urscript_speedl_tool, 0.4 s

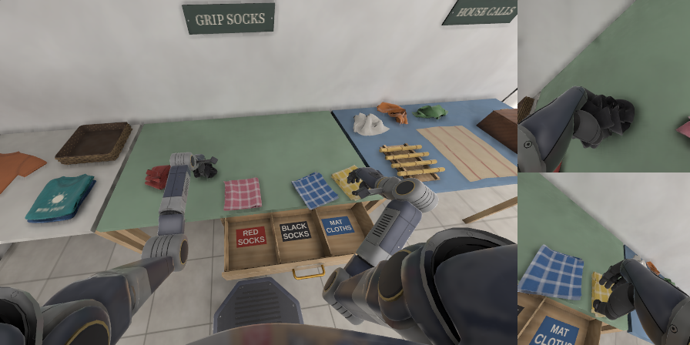R 363 559 366, -1 98 17, -6 -17 98, 31, tips 15 23 124, 21 70 126, 4 70 125, -13 70 122, -27 72 109. L -270 668 527, 0 100 2, 12 2 -99, 19, tips 16 -29 124, 21 -63 126, 4 -63 125, -13 -59 122, -28 -60 109. Base. Camera 1491, 0 79 61, 100 0 0

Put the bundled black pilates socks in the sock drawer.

speedl(in_tool([0.000, 0.000, 0.000, 0.00, 0.00, 0.00]), a=5) # right
rq_move(171) # right
set_thumb([0.000, 0.000, 0.000]) # right
set_index([0.000, 0.000, 0.000]) # right
set_middle([0.000, 0.000, 0.000]) # right
set_ring([0.000, 0.000, 0.000]) # right
set_little([0.000, 0.000, 0.000]) # right
speedl(in_tool([0.003, 0.005, -0.044, 0.02, 0.00, 0.01]), a=5) # left
rq_move(241) # left
set_thumb([-0.001, 0.003, 0.002]) # left
set_index([0.000, -0.003, 0.001]) # left
set_middle([0.000, 0.000, 0.000]) # left
set_ring([0.000, 0.003, 0.002]) # left
set_little([0.002, 0.003, 0.000]) # left
set_base([0.000, 0.000, 0.000])
